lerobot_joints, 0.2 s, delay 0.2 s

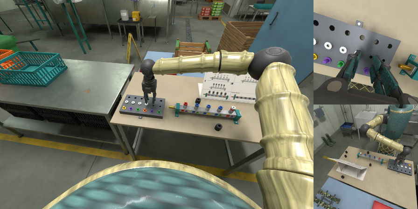R joints 100 15 75 101 98 77 -97, 666 136 61, 0 0 -100, 0 -100 0, 34. Torso joints 641. Base. Camera 129 12 618, 66 10 -74, 15 -99 0
{"j1.pos": 100.0, "j2.pos": 15.3, "j3.pos": 75.5, "j4.pos": 100.6, "j5.pos": 97.7, "j6.pos": 76.7, "j7.pos": -96.9, "grip.pos": 31, "t1.pos": 641.1, "forward.pos": 0.0, "left.pos": 0.0, "turn_left.pos": 0.0}

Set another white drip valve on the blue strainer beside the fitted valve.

{"j1.pos": 98.5, "j2.pos": 12.3, "j3.pos": 75.6, "j4.pos": 98.2, "j5.pos": 96.5, "j6.pos": 76.0, "j7.pos": -96.0, "grip.pos": 31, "t1.pos": 641.0, "forward.pos": 0.1, "left.pos": 0.0, "turn_left.pos": 0.0}
